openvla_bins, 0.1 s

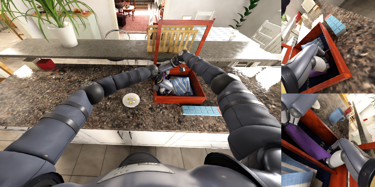R 171 -133 763, 0 51 86, -100 -2 1, 0, tips 16 30 124, 24 43 123, 6 43 123, -10 43 56, -22 42 51. L 165 10 649, 1 62 79, -100 -1 2, 0, tips 13 -34 125, 23 -48 125, 3 -47 126, -10 -43 56, -22 -42 51. Base. Head -6 52. Camera 547, 0 -62 -78

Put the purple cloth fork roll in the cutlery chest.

128 128 128 128 128 128 4 127 121 130 129 137 129 129 137 129 128 127 130 128 128 130 128 128 128 128 128 128 0 127 139 130 129 118 130 129 118 130 128 129 131 128 129 130 128 128 128 128 128
